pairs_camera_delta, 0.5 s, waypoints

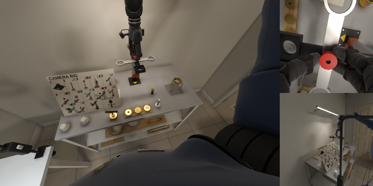R -24 -229 599, 1 62 78, -37 -72 58, 20, tips 0 -21 176, 15 20 178, -15 23 178. Base. Camera 659, 0 -62 -78

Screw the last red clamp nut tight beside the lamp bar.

position x=+2 y=-1 z=-1 rotation rx=-0.5 ry=-30.1 rz=-38.1 grip=+12 thumb thumb_x=+0 thumb_y=-6 thumb_z=+0 index index_x=+0 index_y=+7 index_z=+0 middle middle_x=+0 middle_y=+5 middle_z=+0
